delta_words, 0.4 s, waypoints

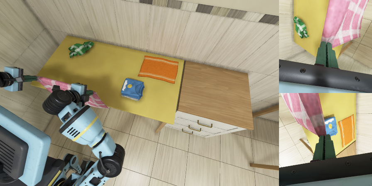R -262 585 280, 17 81 57, 22 -59 78, 2. L -595 589 372, 16 81 56, -23 58 -78, 1. Base. Camera 1787, 0 90 43, 100 1 0

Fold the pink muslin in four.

R down 68 away 2 tipaway 0 close 2 L down 66 tipaway 0 close 1 B501500500
